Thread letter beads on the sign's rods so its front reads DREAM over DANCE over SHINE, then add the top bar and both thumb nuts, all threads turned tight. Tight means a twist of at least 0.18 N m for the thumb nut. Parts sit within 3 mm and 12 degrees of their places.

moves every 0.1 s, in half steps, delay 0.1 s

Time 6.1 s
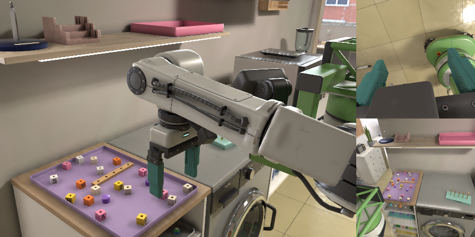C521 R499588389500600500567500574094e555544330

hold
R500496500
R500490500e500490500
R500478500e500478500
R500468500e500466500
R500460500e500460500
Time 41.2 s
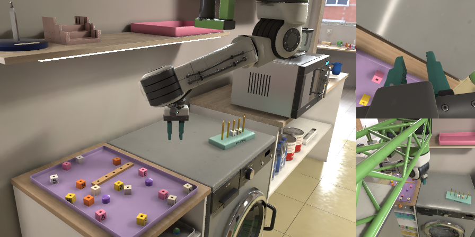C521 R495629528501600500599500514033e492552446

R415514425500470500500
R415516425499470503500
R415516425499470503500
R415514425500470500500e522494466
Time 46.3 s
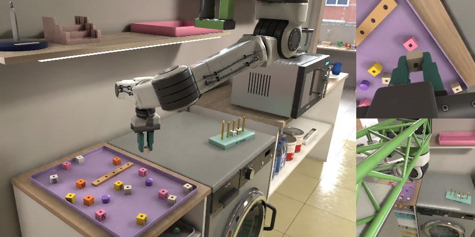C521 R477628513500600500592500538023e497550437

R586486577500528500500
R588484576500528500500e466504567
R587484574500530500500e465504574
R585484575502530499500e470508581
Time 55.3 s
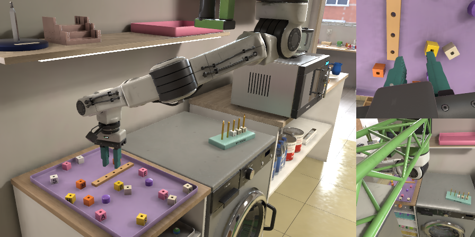C521 R441636485500600500596500473033e497545434

R412512427498490501500e489518525
R416512429499490503500e485516533
R423512434499490503500
R439508448
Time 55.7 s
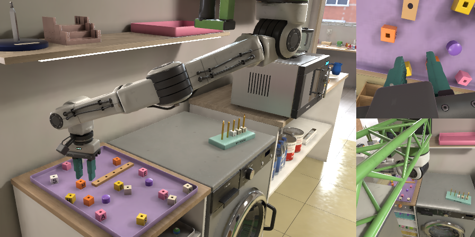C521 R423638470500600500598500480033e494549441

R459506466500496500500
R479502485
R492500495
hold
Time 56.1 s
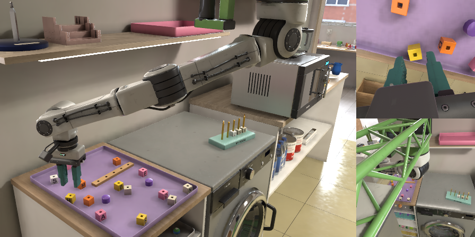C521 R417639465501600500598499482033e492551446

hold
hold
hold
R499512503
R499526505
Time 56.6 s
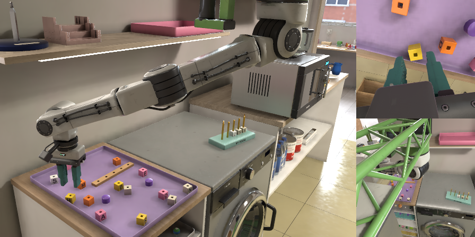C521 R417639465500600500598500482033e492551446

R499542505
R499546503
R501540502
R500528500
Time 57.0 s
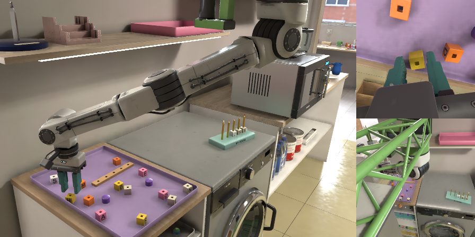C521 R417648466501600500598499482033e491557452

R500516500
hold
hold
R501498497498500501481
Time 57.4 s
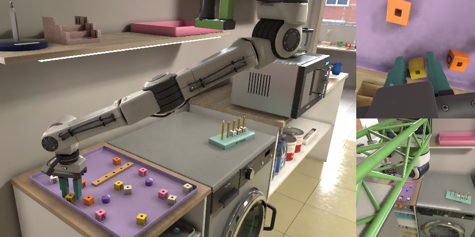C521 R417651466500600500598500482033e491558454

hold
hold
hold
hold
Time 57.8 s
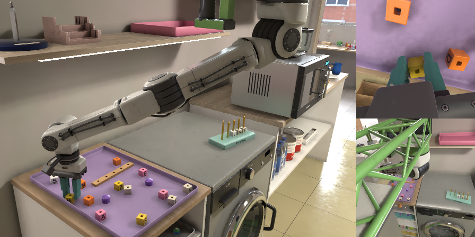C521 R417651466500600499598500482024e491558453

hold
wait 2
R501482502
R501460502502498499500
R507434508e504454456
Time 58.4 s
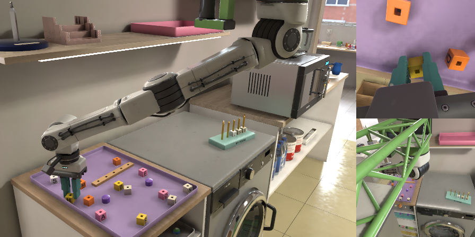C521 R417649466500600499598500482023e491556451

R520422518500496500500
R548436541500490500500
R572462562502486499500
R585480575502484499500e517476459
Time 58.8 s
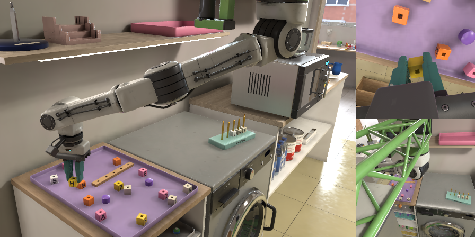C521 R424635472499600500599501488023e495547438

R588484576499484498500e511474472
R589488577499484498500e505482485
R587488578501484497500e504488491
R587486578502484499500e499492498
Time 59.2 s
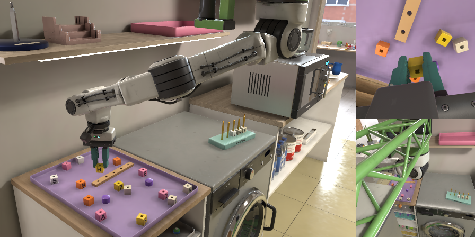C521 R442632488499600499600501499023e496542434

R588486576502486499500e494494506
R589486577500486500500e489494513
R586488577499484498500e484498524
R586488577501484497500e483502526
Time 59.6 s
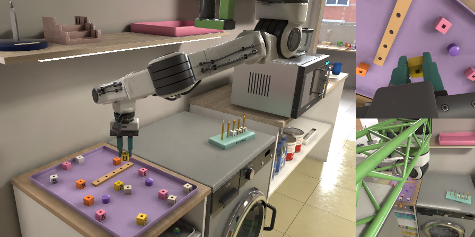C521 R460629504499600500599501510023e494541436

R586486577502484499500e482506532
R588486576500484500500e478506541
R588486576500484500500
R586486577500486500500
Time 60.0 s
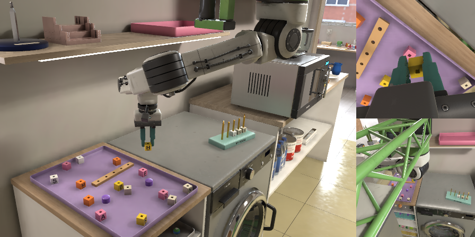C521 R478627520499600500598501522023e490542444

R586486577500486500500
R586486577499484498500
R587488574499484498500e477520579
R588488576502484499500e480518587
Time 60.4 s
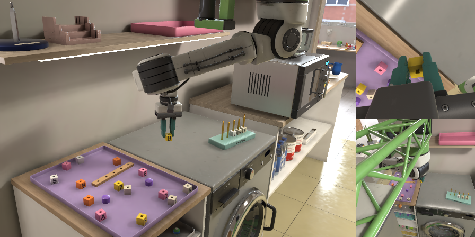C521 R496624536500600499595500532023e485547459

R586486577502484499500
R585486575500484500500
R588486576500486500500
R588486576500486500500
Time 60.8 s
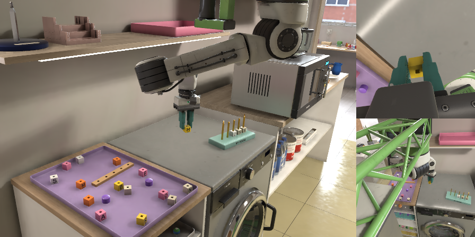C521 R515621552500600500590500543023e483553480

R585488575500484500500e510522613
R585488575500484500500e515516615
R586488577502484499500e526520613
R588490576502484499500e535520612
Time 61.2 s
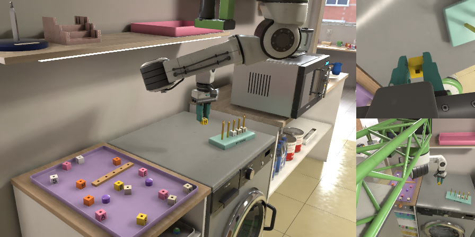C521 R533619568500600499585500553023e486557504

R588494576500486500500e541516611
R584496573500486500500e547512605
R575498567502486499500e547510590
R559498551503490501500
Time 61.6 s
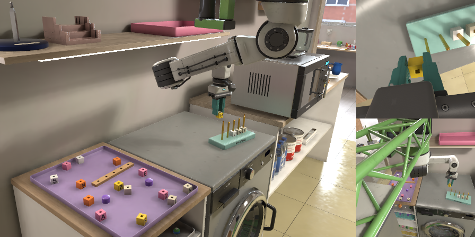C521 R551618584500600499578500562023e496560526

R539498535503494501500
R520498518500496500500
hold
R500500500
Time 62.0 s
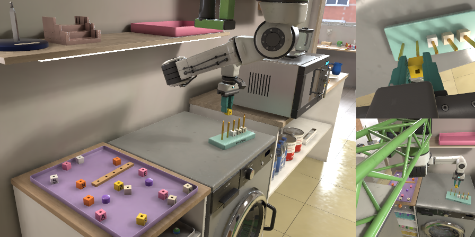C521 R558617591500600500576500566023e500560532

hold
hold
R504510495
R508522490
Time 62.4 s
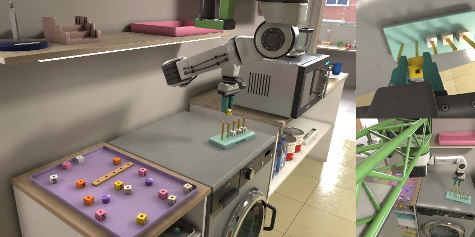C521 R558618590500600500576500565023e500561532

R508530490
R503532493
R501530497
R502526499
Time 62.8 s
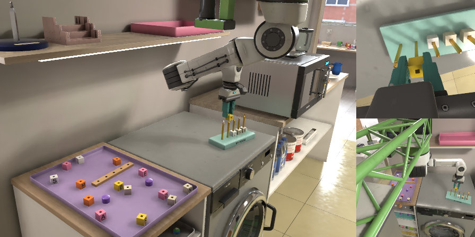C521 R559625589500600500576500566023e501565530

R502524499
R500526500
R500534500e503512493
R500540500e504512495
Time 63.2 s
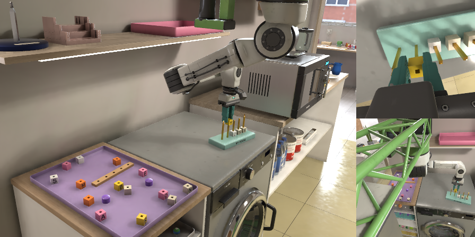C521 R559631589500600500576500566023e502567530

R500544500e506516494
R500544500e508518493
R502544499503500501500
R500542500
